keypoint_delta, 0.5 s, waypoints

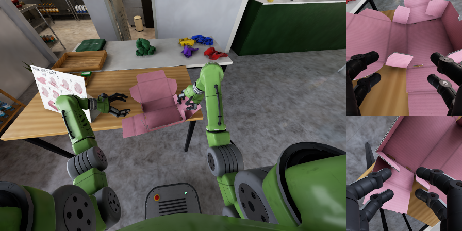R 72 486 445, -27 92 28, -80 -38 46, 34, tips 18 -25 146, 18 25 146, -18 24 146, -18 -25 146. L -284 522 462, 77 50 40, 31 25 -92, 74, tips 19 45 147, 18 -45 146, -18 -44 147, -18 46 146. Base. Camera 1470, 0 80 59, 100 0 0

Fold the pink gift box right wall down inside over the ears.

R393529418509500495558505530t500500500i500500500m500500500r500500500 L500500500501502496498499504t500500500m500500500r500500500 B500500500
